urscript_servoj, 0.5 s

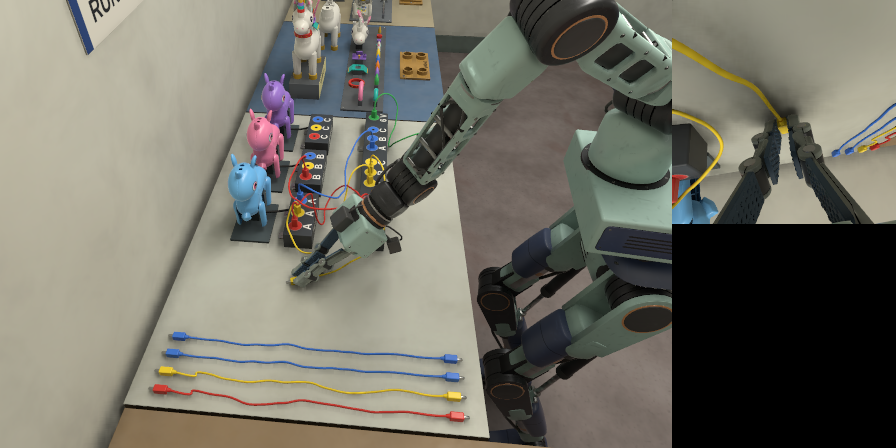R joints -42 55 -25 118 -20 -37 -148, 590 218 23, 64 29 -71, -41 91 0, 11. Torso joints 382. Base. Camera 419 800 749, 13 -70 -70, -98 -19 1
servoj([-0.7302, 0.9555, -0.4317, 2.0522, -0.3481, -0.6529, -2.5756])
rq_move(235)
set_torso([0.382])
set_base([0.000, 0.000, 0.0000])

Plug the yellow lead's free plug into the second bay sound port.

servoj([-0.6546, 0.6460, -0.3374, 2.0585, -0.4392, -0.1961, -2.4799])
rq_move(255)
